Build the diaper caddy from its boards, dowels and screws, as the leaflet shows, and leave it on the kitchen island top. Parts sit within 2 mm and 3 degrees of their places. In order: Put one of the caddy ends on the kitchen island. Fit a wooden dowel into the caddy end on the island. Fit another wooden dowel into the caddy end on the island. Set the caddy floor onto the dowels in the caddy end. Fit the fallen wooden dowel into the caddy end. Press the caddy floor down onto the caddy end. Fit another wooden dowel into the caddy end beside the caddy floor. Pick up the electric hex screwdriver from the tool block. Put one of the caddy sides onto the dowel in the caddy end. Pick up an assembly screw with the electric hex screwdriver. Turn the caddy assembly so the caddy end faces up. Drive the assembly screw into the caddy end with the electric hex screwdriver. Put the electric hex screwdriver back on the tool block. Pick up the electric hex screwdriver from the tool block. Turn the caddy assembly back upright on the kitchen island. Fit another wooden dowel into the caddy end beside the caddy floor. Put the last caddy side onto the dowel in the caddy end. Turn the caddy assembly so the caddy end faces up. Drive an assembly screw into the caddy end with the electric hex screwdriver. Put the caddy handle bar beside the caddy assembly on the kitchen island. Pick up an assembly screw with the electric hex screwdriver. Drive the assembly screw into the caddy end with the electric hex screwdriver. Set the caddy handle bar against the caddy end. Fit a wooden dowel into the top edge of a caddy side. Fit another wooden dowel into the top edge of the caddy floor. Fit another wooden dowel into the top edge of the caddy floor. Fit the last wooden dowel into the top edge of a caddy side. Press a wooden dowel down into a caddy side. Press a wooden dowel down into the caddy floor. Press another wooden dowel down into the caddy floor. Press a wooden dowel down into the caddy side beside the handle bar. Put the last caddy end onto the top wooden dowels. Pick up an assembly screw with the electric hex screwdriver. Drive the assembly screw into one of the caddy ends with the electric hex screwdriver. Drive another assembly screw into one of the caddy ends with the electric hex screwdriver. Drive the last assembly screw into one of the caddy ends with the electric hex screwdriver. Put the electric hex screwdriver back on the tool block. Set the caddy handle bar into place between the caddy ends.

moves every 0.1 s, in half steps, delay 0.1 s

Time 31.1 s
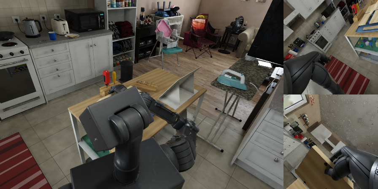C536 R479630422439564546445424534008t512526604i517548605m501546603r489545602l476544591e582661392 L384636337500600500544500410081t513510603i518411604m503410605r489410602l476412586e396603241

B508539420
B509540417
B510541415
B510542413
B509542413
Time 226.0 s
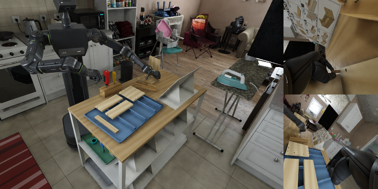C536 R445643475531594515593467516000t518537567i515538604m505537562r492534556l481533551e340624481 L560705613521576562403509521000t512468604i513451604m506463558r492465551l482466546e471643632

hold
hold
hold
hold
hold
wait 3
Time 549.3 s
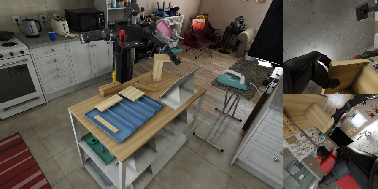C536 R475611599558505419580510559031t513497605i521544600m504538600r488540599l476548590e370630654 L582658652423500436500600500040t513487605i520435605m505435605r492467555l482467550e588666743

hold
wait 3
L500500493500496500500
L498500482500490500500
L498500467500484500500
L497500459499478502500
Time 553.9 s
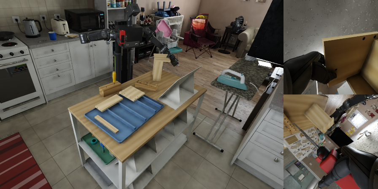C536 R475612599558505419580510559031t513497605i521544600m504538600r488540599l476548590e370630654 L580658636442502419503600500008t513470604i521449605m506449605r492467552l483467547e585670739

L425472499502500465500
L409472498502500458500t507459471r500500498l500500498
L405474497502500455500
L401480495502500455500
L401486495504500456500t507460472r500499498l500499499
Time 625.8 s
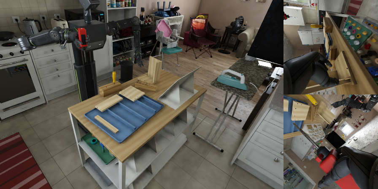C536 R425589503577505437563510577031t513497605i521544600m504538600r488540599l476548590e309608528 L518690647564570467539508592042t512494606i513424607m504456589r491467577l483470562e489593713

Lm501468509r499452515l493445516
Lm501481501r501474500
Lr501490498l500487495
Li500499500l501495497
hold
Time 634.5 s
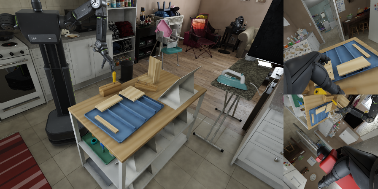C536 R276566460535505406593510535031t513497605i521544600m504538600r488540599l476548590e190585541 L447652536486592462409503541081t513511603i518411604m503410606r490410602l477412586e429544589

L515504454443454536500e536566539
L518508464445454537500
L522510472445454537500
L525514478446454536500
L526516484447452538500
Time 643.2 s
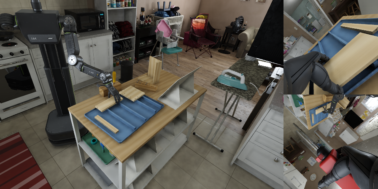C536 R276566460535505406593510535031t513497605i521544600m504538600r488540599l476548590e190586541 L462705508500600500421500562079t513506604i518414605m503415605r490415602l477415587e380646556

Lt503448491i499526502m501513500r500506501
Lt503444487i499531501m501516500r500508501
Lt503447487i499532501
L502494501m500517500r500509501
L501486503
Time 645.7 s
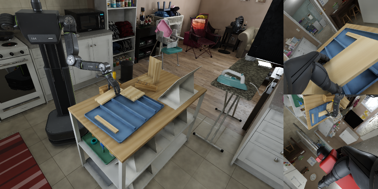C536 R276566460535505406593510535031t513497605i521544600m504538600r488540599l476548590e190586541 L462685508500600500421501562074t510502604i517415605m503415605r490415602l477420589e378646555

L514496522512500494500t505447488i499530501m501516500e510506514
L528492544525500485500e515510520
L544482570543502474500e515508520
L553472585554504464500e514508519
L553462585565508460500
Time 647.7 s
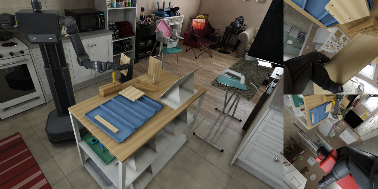C536 R276566460535505406593510535031t513497605i521544600m504538600r488540599l476548590e190586541 L479634543557460572419457540074t514502605i517415605m503415605r490416602l477420589e389652575

L481434504576490475500e502506518
L477438501576488475500t499447488e503506524
L476442500576486475500e508506530
L475444497576484475500
L473448496575482472500
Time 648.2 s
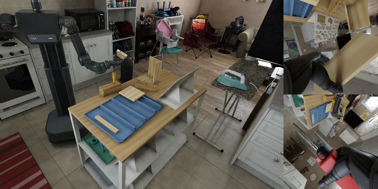C536 R276566460535505406593510535031t513497605i521544600m504538600r488540599l476548590e190586541 L474619541540418541409459508074t512502605i517415605m503415605r490415602l477420589e391653581

L473452493574482471500
L472456491572480470500
L470458487572478470500
L470460484570476468500
L468462483568476465500
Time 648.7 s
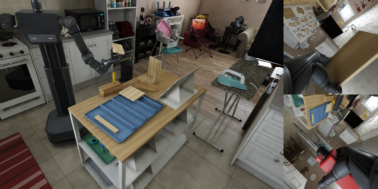C536 R276566460535505406593510535031t513497605i521544600m504538600r488540599l476548590e190586541 L467609537517402495404484478074t510502604i517416605m503415605r490415602l477420589e396653592

L468468480567476463500t504447488i500529501r500511502
L469472478566476461500
L467474477565474460500
L467476474564474457500t505447488r500510502
L465480473562474456500
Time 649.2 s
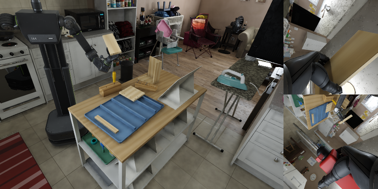C536 R276566460535505406593510535031t513497605i521544600m504538600r488540599l476548590e190586541 L459603530495414450411527462074t511502604i517416605m503415605r489415602l477420589e402650603

L464482471562474453500
L464486471559474451500r500508501
L464488471557474449500
L464492471554476447500
L464494468553476444500
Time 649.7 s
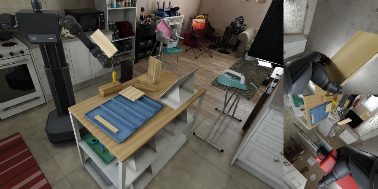C536 R276566460535505406593510535031t513497605i521544600m504538600r488540599l476548590e190586541 L451602522483448416437571469074t512502604i517416605m503415605r489415603l477420589e409643613

L464494468550476442500
L464496468548476441500
L464500471547478440500
L464502471546478437500
L466502472543478435500
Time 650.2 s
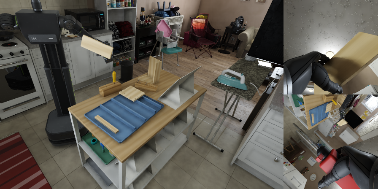C536 R276566460535505406593510535031t513497605i521544600m504538600r488540599l476548590e190586541 L443604514485489402479598492074t512502605i517416605m503415605r489415603l477420589e416634621

L466504472541478434500
L468504473537480433500
L470506477535480432500
L472504478533480431500
L475506480532480430500
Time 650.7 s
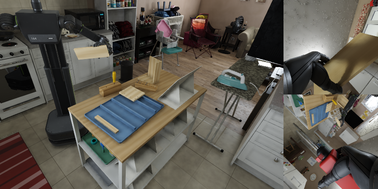C536 R276566460535505406593510535031t513497605i521544600m504538600r488540599l476548590e190586541 L437606507504520402529594521074t512502605i518416605m503415605r489415603l477420589e423623625

L476504481530482428500
L480504484527482429500
L482502487524482427500
L487502491522482425500
L493500493520480426500
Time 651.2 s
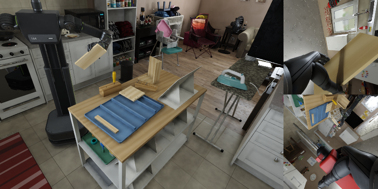C536 R276566460535505406593510535031t513497605i521544600m504538600r488540599l476548590e190586541 L434608504532529410567560544074t513502604i518416605m503415605r489415603l477420589e429610627

L496500495520480426500t504447488r501508501
L504500498517478427500
L509500501516478428500
L514498505513480439500
L513498506512484455500
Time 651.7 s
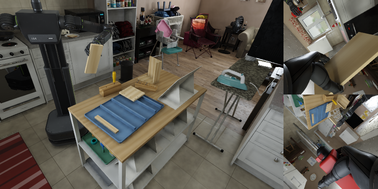C536 R276566460535505406593510535031t513497605i521544600m504538600r488540599l476548590e190586541 L436608503558515420579513560074t515502605i518415605m503416605r490416603l477420589e433597626

L508498506507492473500
hold
hold
L501498503500498500500
Lt500448488i500530501
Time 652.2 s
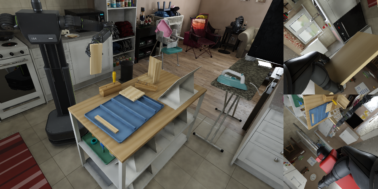C536 R276566460535505406593510535031t513497605i521544600m504538600r488540599l476548590e190586541 L437608503563510423577502563074t515502605i517415605m503416605r490416603l477420589e434594626

hold
hold
hold
hold
L498498503t500448488r501508501
hold
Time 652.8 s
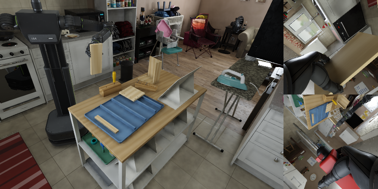C536 R276566460535505406593510535031t513497605i521544600m504538600r488540599l476548590e190586541 L437608503563510423577502564074t514502604i518416605m503415605r490415603l477420589e434594625

hold
B499501500
B498504500
B496509500
L501498506 B493513500
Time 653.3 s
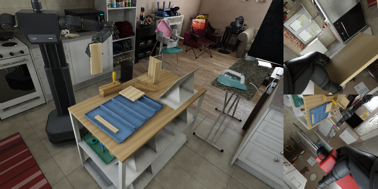C536 R277566461535505406593510535031t513497605i521544600m504538600r488540599l476548590e191586542 L438608504563510423577502564074t512502604i518416605m503415605r490415602l477420589e435594627

B490518500
B488523500
B485528500
B483531501
B481535501
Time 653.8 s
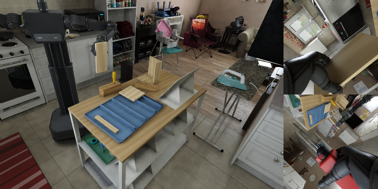C536 R286566470535505406593510535031t513497605i521544600m504538600r488540599l476548590e201586552 L447608513563510423577502564074t512502604i518416605m503415605r490415602l477420589e445594637

B479540500
Lt504447488 B477544500
B475547501
B473550501
B471553500
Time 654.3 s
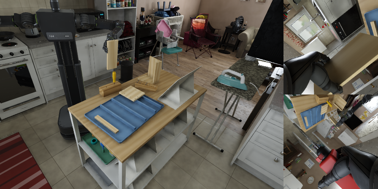C536 R304566488535505406593510535031t513497605i521544600m504538600r488540599l476548590e220586571 L465608532564510424577502564074t513502604i518416605m503415605r490415602l477420589e464594656

B470556500
B468559501
B467561501
B466563501
B466565500
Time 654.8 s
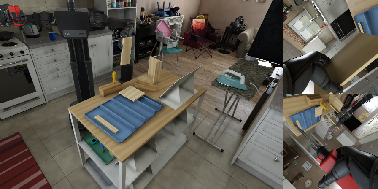C536 R328566513535505406593510535031t513497605i521544600m504538600r488540599l476548590e244586596 L489608557564510424577502564074t514502605i518416605m503415605r490415603l477420589e488594682

B465567500
B464567501
B463568501
B463568501
B463569501
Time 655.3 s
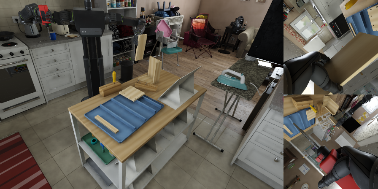C536 R356566542535505407593510536031t513497605i521544600m504538600r488540599l476548590e272586625 L517608586564510424577502564074t514502604i518416605m503415605r490415603l477420589e516594711

B464568501
B464568500
B464567500
B465565501
B466563501
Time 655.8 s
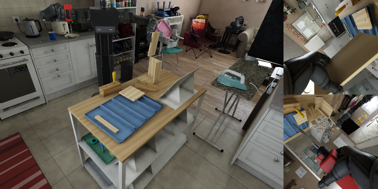C536 R385566571535505407593510536031t513497605i521544600m504538600r488540599l476548590e300586653 L545608615564510424576502564074t514502604i518416605m503415605r491415603l477420589e543594740

B467562501
B468560500
B469558500
B471555500
B472552501
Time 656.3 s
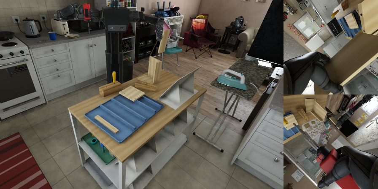C536 R410566597536505407593510536031t513497605i521544600m504538600r488540599l476548590e325585679 L570608642564510424576502565074t514502604i518416605m503415605r491415603l477420589e568594766

B474548501
B476544501
B478541500
B480537500
B482533500
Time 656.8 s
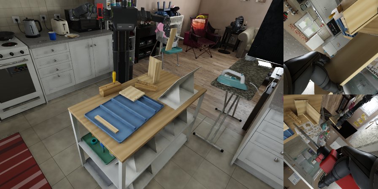C536 R429566616536505407593510536031t513497605i521544600m504538600r488540599l476548590e343585697 L589608662564510424576502565074t514502604i518416605m503415605r491415603l477420589e586594785

B485529501
B487525500
B490520500
B492515500
B494511500
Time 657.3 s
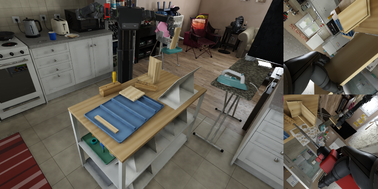C536 R440566628536505407593511536031t513497605i521544600m504538600r488540599l476548590e352585707 L600608673564510424576502565074t514502604i518416605m503415605r491415603l477420589e595594795

B496506500
hold
hold
hold
hold
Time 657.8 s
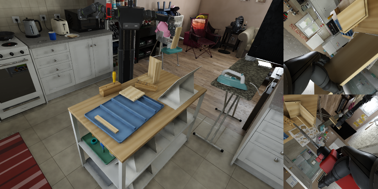C536 R441566629536505407593510536031t513497605i521544600m504538600r488540599l476548590e353585708 L601608674564510424576502565074t514502605i518416605m503415605r491415603l477420589e596594796

hold
hold
hold
hold
hold
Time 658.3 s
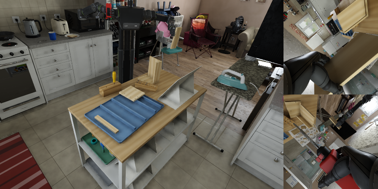C536 R441566629536505407593510536031t513497605i521544600m504538600r488540599l476548590e353586709 L601608675564510424576502565074t514502604i518416605m503415605r491415603l477420589e596594797

R498500503 L499500502
R499508504e500508500 L499508504e500510500
R499520504e501522498 L499520504e500522500
R499534504e501536498 L499534504e501536498
R499546502e501548498 L499548502e501548498
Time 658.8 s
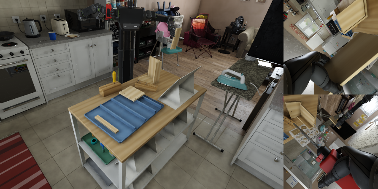C536 R441570629536505407593510536031t513497605i521544600m504538600r488540599l476548590e353589709 L601611675564510424576502565074t514502604i518416605m503415605r491415603l477420589e596597797

R499558502e500554500 L499560502e499558497
R499560502e499554502 L499560502e499558497
R498556503e499550502 L498556503e500554500
R498552503e500550500 L499552504t500447488i498530501e501552498
R499554504e500554500 L499554504e501556498
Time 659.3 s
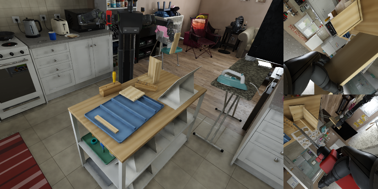C536 R441582629536505407593510536031t513497605i521544600m504538600r488540599l476548590e353600709 L601624675564510424576502565074t514502604i518416605m503415605r491415603l477420589e596609797

R499554504e501556498 L499554502e501556498
R501554503e501554498 L499554502e501556498
R499550502e501554498 L499552502e501554498
R499550502e501554498 L501550503e500554500
R498546503e501550498 L499546504e501548498
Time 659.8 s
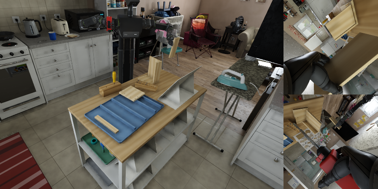C536 R441594629536505407593510536031t513497605i521544600m504538600r488540599l476548590e353612709 L601636675564510424576502565074t512502604i517416605m503415605r490415603l477420589e596621796

R498550503e500550500 L499550504e501552498
R499552504e500552500 L498552503e501554498
R499554504e501556498 L499556502t504447488e501556498
R501554503e501556498 L499554502e501556498
R499548502e501554498 L499550502e501552498
